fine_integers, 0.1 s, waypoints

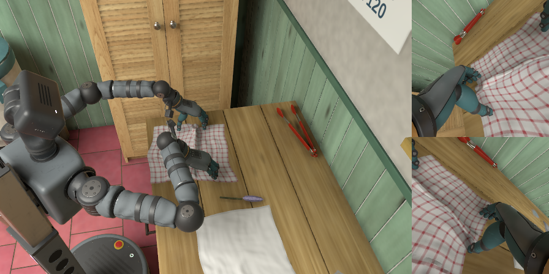R 396 -291 876, -2 1 -100, 71 -71 -2, 86, tips 15 -4 125, 21 97 126, 4 97 125, -12 98 121, -28 97 106. L 550 -135 876, -1 2 -100, -71 71 2, 85, tips 15 3 125, 21 -97 126, 4 -97 126, -13 -96 122, -27 -95 107. Camera -163 -738 1879, 53 39 -75, 60 -80 0
39649,-29143,87569,-28848,-11933,187,8560,1504,-393,12471,2123,9662,12560,381,9672,12528,-1246,9783,12142,-2802,9745,10596,55001,-13488,87566,11995,-28978,-293,8523,1470,317,12468,2129,-9747,12602,359,-9664,12600,-1269,-9646,12202,-2729,-9453,10716

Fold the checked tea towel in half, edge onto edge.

39241,-28928,87538,-28738,-12111,178,8613,1512,-423,12472,2118,9698,12555,386,9720,12525,-1240,9845,12131,-2789,9757,10629,54367,-13432,87546,12217,-28853,-414,8870,1479,501,12455,2123,-9944,12599,363,-9933,12590,-1266,-9906,12191,-2786,-9890,10500
